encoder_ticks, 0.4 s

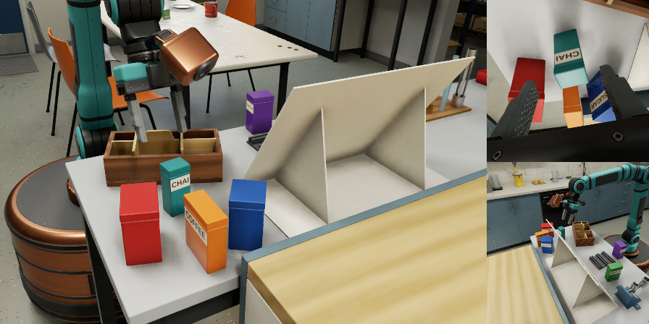R joints 44 5 92 3 63 -10, 594 -494 997, 29 -20 -94, 57 82 0, 67. Base. Camera 951 -1111 1334, -27 83 -49, 94 33 3
2545,2104,3092,2086,2762,1937,67,0,0,2048

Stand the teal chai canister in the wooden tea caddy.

2545,2133,3066,2098,2762,1908,67,0,0,2048
